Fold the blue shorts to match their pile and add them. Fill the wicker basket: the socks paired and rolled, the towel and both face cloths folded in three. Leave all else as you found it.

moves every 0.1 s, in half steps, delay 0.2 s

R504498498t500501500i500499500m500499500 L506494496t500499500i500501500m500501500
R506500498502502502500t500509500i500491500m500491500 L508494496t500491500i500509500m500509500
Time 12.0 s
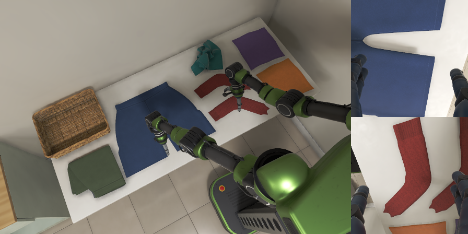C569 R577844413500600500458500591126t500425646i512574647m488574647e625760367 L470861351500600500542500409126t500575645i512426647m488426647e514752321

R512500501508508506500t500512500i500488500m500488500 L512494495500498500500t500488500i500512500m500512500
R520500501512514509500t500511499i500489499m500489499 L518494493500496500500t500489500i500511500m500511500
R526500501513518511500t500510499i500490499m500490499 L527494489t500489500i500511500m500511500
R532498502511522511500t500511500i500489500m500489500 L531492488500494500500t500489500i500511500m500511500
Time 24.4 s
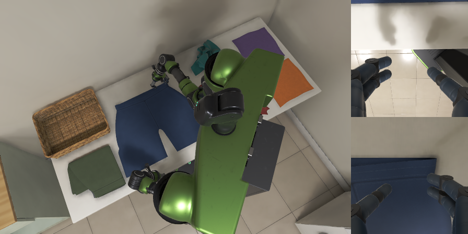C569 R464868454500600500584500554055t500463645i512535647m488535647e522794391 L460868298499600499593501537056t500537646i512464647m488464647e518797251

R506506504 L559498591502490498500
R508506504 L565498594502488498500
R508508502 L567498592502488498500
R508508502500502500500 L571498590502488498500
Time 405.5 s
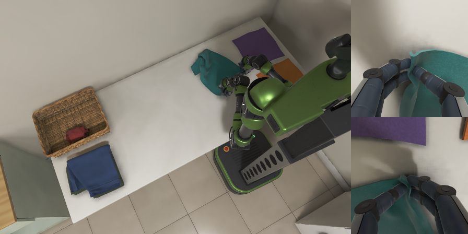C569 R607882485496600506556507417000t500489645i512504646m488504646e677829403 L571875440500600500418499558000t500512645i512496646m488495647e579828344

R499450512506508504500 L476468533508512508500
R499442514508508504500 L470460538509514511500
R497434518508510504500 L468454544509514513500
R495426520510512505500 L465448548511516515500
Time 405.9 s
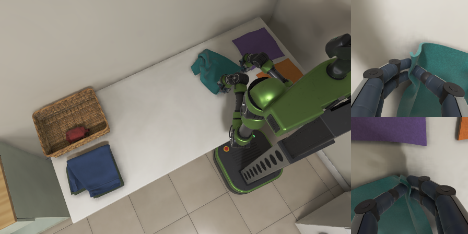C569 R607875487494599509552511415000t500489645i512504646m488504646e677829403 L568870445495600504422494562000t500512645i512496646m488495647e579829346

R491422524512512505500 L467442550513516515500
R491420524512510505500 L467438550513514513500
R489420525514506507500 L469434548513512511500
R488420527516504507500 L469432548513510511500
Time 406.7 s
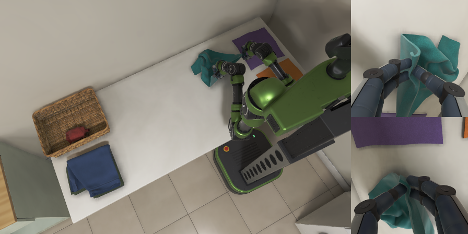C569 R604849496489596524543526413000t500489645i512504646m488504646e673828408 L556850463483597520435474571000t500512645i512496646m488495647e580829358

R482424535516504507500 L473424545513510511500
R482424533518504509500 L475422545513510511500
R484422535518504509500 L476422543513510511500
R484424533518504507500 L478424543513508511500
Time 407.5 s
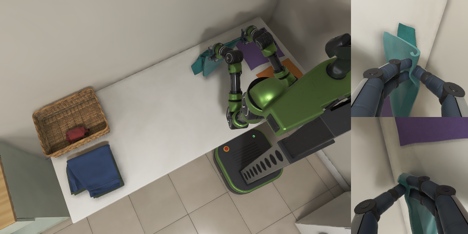C569 R597822509482589543535546418000t500489645i512503646m488504646e664826418 L546823480474589537447455572000t500512645i512496646m488495647e578827374

R484422533518502507500 L478424543515504511500
R484424533518502507500 L478422541515504511500
R484424533518502507500 L480422541515504511500
R484424535518502507500 L480422541517504511500
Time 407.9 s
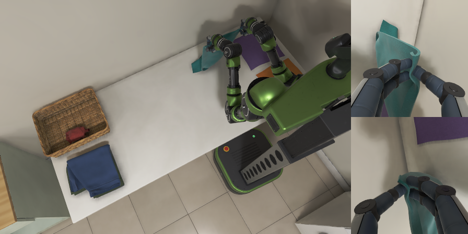C569 R594808516480583551531555423000t500489645i512503646m488504646e658823423 L542810488470584546453445570000t500512645i512496646m488495647e576825382

R484424535518502507500 L480422541517504511500
R484424535518502507500 L480422541517504511500
R484424533518502507500 L480422539517504511500
R484428533518502507500 L482424537516502509500i500524486
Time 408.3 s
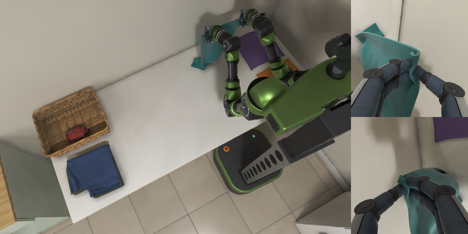C569 R590795523477577560528564429000t500489645i512503646m488504646e653820429 L538796496466577554459436565000t500512645i512496646m488495646e574822391

R486432531518502507500 L484428533516502509500
R486440527516502507500 L486436531514502509500
R489446523514500505500 L488442527514504509500
R491454520510500505500 L489450521510504507500
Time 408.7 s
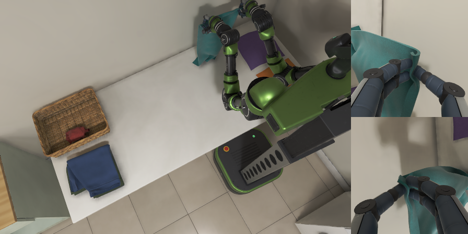C569 R587782529475569568525572435000t500489645i512503646m488504646e648816435 L534782504463570561464428559000t500512645i512496646m488495646e572817399

R493460518510500505500 L491458518510502505500
R495468514 L493468514508500504500
R495476510506502502500 L495474510
R498484504 L498482506504502502500
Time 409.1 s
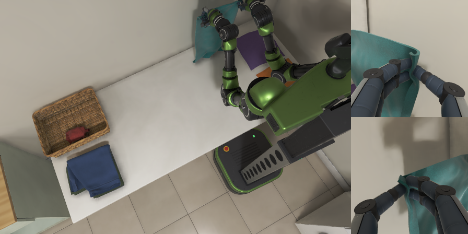C569 R585773534473564572522577441000t500489645i512503645m488504646e645813438 L532773508461564566468423555000t500512645i512496646m488495646e571814404

R500492500m500477487
hold
hold
hold
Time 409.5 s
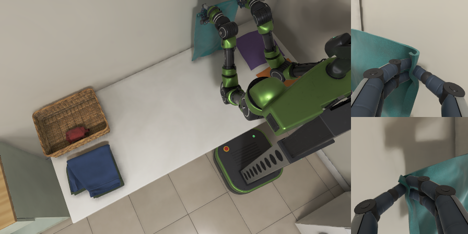C569 R584770535473562574521579442000t500489645i512503645m488503646e644812440 L531770510461562568469421553000t500512645i512496646m488495646e570813406

hold
hold
L504498496
R502498496
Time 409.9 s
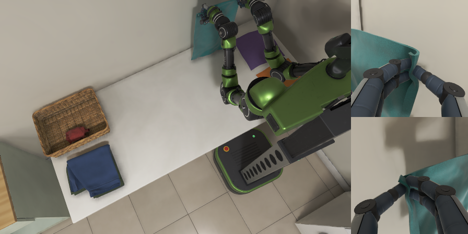C569 R584770535473562574521579442000t500489645i512503645m488503646e644812440 L531770510461561568469421553000t500512645i512496646m488495646e570813406

hold
hold
R502498498 L502498498
hold
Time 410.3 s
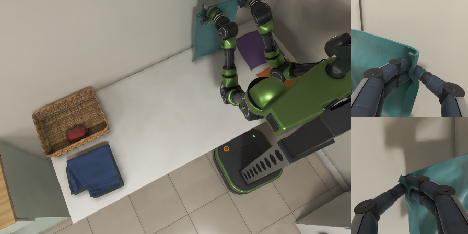C569 R585770535473562574521579442000t500489645i512503645m488504646e644812440 L531770510461561568469421553000t500512645i512496646m488495646e570813405

hold
hold
R502492498 L502492498
R502478498e500480502 L502478498e500480504
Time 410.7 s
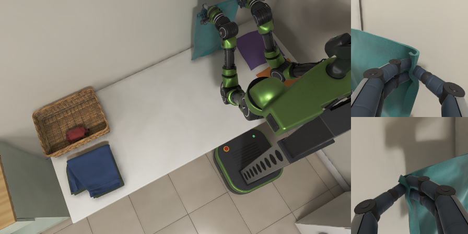C569 R585770535473562574521579442000t500489645i512503645m488503646e644812440 L531770510461562568469421553000t500512645i512496646m488495646e570813406

R502460498e500462502 L502460498e500462504
R502442496e498448504 L502442496e500446506
R502438496e498444506 L502438496e500444508
R502442496e498446504 L502442496e500446506
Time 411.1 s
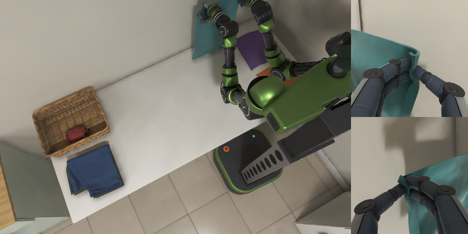C569 R585767536473562574521579442000t500489645i512503645m488503646e644809440 L531767511461562568469421553000t500512645i512496646m488495646e570810406

R502446498e500448504 L500446498e500446504
R502450498e500448502 L500448498e500448502
R500452498e502450500 L500452498e500450500
R500464498e506456496 L502464498e502456494
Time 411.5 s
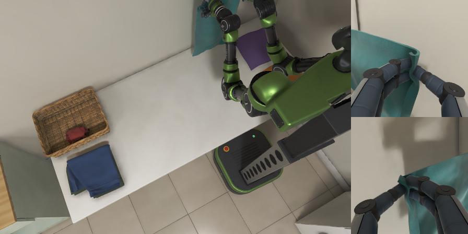C569 R585757535473561574521579442000t500489645i512503645m488503646e643799440 L532757510461562568469421553000t500512645i512496646m488495646e570801407

L502480496
hold
hold
R502496498
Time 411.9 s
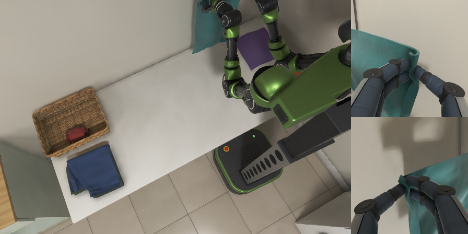C569 R585750535473562574521579442000t500489645i512503645m488503646e644792440 L532750510461561568469421553000t500512645i512496646m488495646e570793406

hold
hold
hold
hold
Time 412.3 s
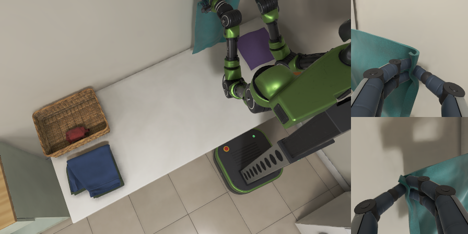C569 R585750535473562574521579442000t500489645i512503645m488503646e644792440 L531750510461562568469421553000t500512645i512496646m488495646e570793406

hold
hold
hold
hold
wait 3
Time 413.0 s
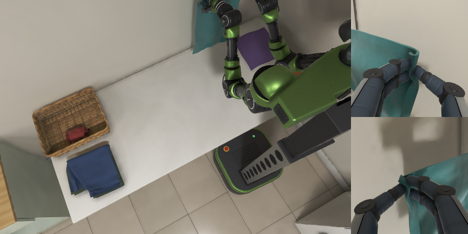C569 R585750535473562574521579442000t500489645i512503645m488503646e644792440 L531750510461562568469421553000t500512645i512496646m488495646e570793406

hold
R500506498 L500506498
R500514496 L500514498498498500500
R500524496498500500500 L498524496
R498530496 L498530496
R498538496496500500500 L498538494498500500500
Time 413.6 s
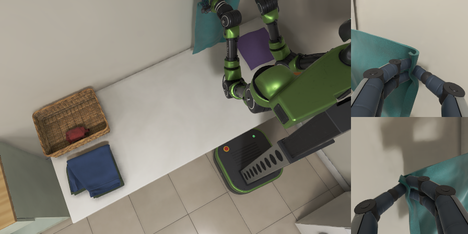C569 R585751535473561574521579442000t500489645i512503645m488503646e644792439 L531751510461562568469421553000t500512645i512496646m488495646e570794405

R498544494 L496542494498500498500
R498550492496500498500 L496550494496500498500
R499556490496500498500 L496556492496500498500
R501562482492500498500 L501562484494500498500
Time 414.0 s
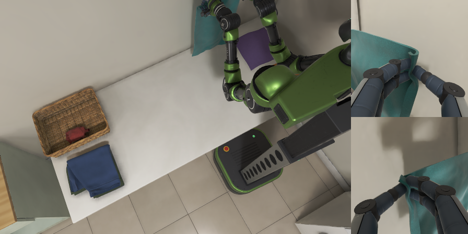C569 R584757535473563573521578441000t500489645i512503645m488504646e646794437 L531758510461563567468422554000t500512645i512496646m488495646e571796402

R503568474490500495500 L503566474492500496500
R508570462490500495500 L508570462490500493500
R513572455488500495500 L513572455488500493500
R517570449488500495500 L517572449488500493500
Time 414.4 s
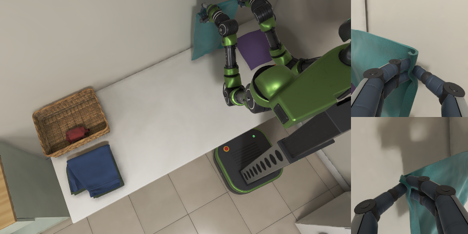C569 R584769533474567570523575437000t500489645i512503645m488504646e650798432 L530769508462566564467425557000t500512645i512496646m488495646e571799395

R519568447488500495500 L519570447488500493500
R521568443488500495500 L521566443488500493500
R523566439488500497500 L523564439488500495500
R526564437488500497500 L526564435488500495500
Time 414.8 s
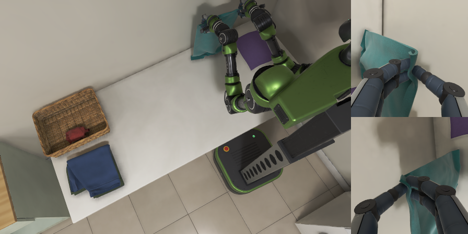C569 R586782524476572565525569433000t500489645i512503646m488504646e655802425 L533782499465572560463431562000t500512645i512496646m488495646e573804386

R528562435488500495500 L526562433490500493500
R526560435488500495500 L526562433490500493500
R526560433488500495500 L526562435488500493500
R526562435488500495500 L526562435488500493500
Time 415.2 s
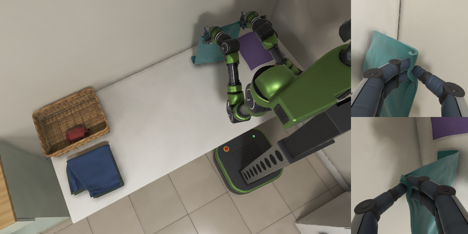C569 R590794513478577560527564428000t500489645i512503646m488504646e662806416 L537794488467577555461436567000t500512645i512496646m488495647e576807373

R526564437488500495500 L526562437488500493500
R525564439488500495500 L526564437490500495500
R525564439488500495500 L525564439490502495500
R526564437490500497500 L526564437490502495500
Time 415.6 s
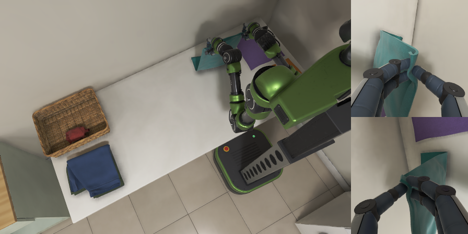C569 R595805502480581554529558424000t500489645i512503646m488504646e671808408 L541805477471582550459442570000t500512645i512496646m488495647e579809361

R526564437490500497500 L526564437490500493500
R526564437490498497500 L526564437490500493500
R525564439490498495500 L525564439490500495500
R527564439490498495500 L525564439490502495500
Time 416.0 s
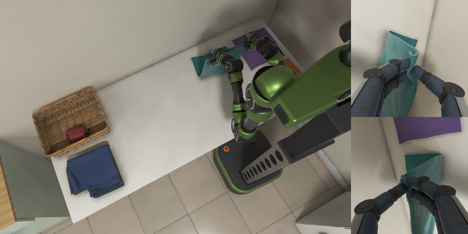C569 R599817491482585549530552420000t500489645i512503646m488504646e679809401 L546817466474585545457448574000t500512645i512496646m488495647e581809348

R525564439490500495500 L525564439490502495500
R525564439490500495500 L526564437490502495500
R526564437488500495500 L526564437490500493500
R527564437488498497500 L526564437490500493500
